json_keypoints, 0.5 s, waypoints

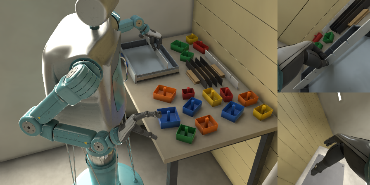R 307 -269 292, 99 0 -10, 10 0 99, 96, tips 15 -12 123, 21 106 124, 4 106 125. L 252 623 81, 5 0 -100, -93 -37 -4, 0, tips 15 -40 125, 21 -53 126, 4 -53 126. Base. Camera 356 -1092 1107, -10 77 -62, 99 10 -3
{"right": {"points": [187.6, -269.8, 304.4, 301.0, -269.5, 234.3, 313.0, -269.3, 349.6], "thumb": [15.0, -12.0, 123.1], "index": [21.2, 105.7, 124.2], "middle": [4.0, 106.4, 125.3]}, "left": {"points": [246.4, 622.8, 200.5, 242.7, 619.6, 80.2, 261.2, 627.0, 81.1], "thumb": [14.9, -39.7, 124.5], "index": [21.2, -53.5, 125.5], "middle": [3.8, -53.2, 125.6]}, "base": [0.0, 0.0, 0.000]}

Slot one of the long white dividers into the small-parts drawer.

{"right": {"index": [21.2, 105.6, 124.3], "middle": [4.0, 106.3, 125.3]}, "left": {"points": [247.2, 621.3, 196.1, 243.3, 618.7, 75.8, 262.0, 626.2, 76.7], "thumb": [15.1, -48.7, 121.5], "index": [20.9, -47.7, 123.5], "middle": [4.1, -49.1, 123.7]}, "base": [0.0, 0.2, 0.000]}
